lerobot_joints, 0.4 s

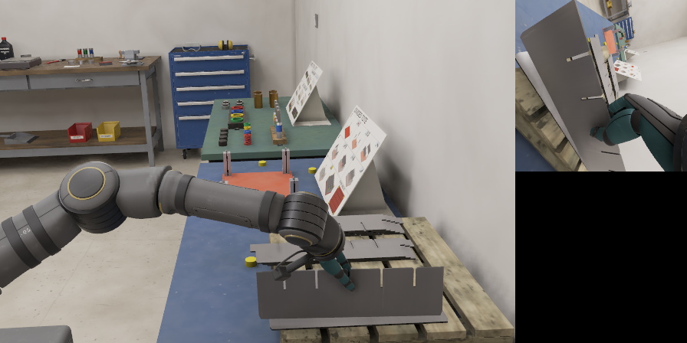R joints 146 -62 118 61 -82 -70 55, 668 148 965, 50 -3 -87, 6 100 0, 0, tips 13 34 104, 20 45 106, 5 45 105. Torso joints 527. Base. Camera 498 -654 1444, 2 95 -32, 100 -4 -3
{"j1.pos": 145.6, "j2.pos": -62.1, "j3.pos": 118.4, "j4.pos": 61.0, "j5.pos": -81.9, "j6.pos": -69.6, "j7.pos": 54.8, "grip.pos": 0, "thumb_x.pos": 12.9, "thumb_y.pos": 34.3, "thumb_z.pos": 103.9, "index_x.pos": 20.3, "index_y.pos": 45.0, "index_z.pos": 105.7, "middle_x.pos": 5.4, "middle_y.pos": 45.5, "middle_z.pos": 104.7, "t1.pos": 526.8, "forward.pos": 0.0, "left.pos": 0.0, "turn_left.pos": 0.0}

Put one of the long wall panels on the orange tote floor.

{"j1.pos": 146.3, "j2.pos": -59.8, "j3.pos": 115.5, "j4.pos": 56.8, "j5.pos": -83.9, "j6.pos": -72.9, "j7.pos": 60.2, "grip.pos": 0, "thumb_x.pos": 14.5, "thumb_y.pos": 46.2, "thumb_z.pos": 99.0, "index_x.pos": 18.3, "index_y.pos": 37.2, "index_z.pos": 102.8, "middle_x.pos": 5.1, "middle_y.pos": 39.6, "middle_z.pos": 101.9, "t1.pos": 526.9, "forward.pos": 0.0, "left.pos": -0.2, "turn_left.pos": 0.0}
